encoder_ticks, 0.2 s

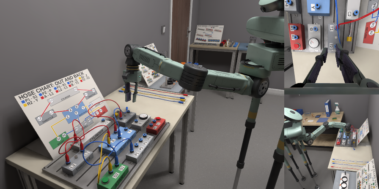R joints -30 105 84 82 -94 -102 64, 803 -82 134, 8 17 -98, 90 -44 0, 24. Torso joints 608. Base. Camera 743 890 579, 0 -92 -40, -100 1 -3
1710,3238,3009,2979,979,882,2781,24,608,0,0,2048

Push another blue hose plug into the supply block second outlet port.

1749,3196,2977,2887,931,902,2712,24,609,0,0,2048
